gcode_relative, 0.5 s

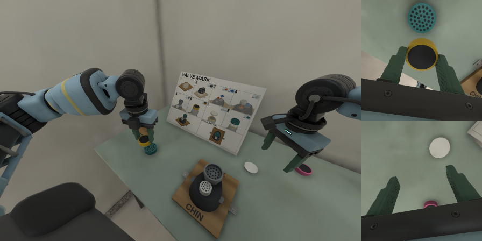R 558 -118 134, 0 -1 -100, 75 66 -1, 73. L 447 315 118, -1 1 -100, 23 -97 -1, 46. Base. Camera 216 40 447, 71 37 -60, 46 -89 0

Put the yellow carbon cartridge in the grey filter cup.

T2 G91 G1 X-0.2 Y-118.3 Z19.3 A0.2 B0.0 C0.1 S36.5
